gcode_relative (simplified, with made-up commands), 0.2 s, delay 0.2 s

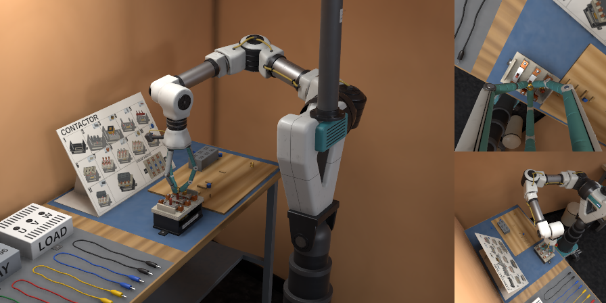R 443 54 939, 0 0 -100, 14 -99 0, 10, tips 0 -12 199, 10 6 199, -10 6 199. Base. Camera -693 1412 1886, 52 -74 -42, -81 -58 2

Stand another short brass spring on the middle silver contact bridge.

G91 G1 X0.4 Y-0.4 Z-2.9 A0.0 B0.0 C0.0 S0.0
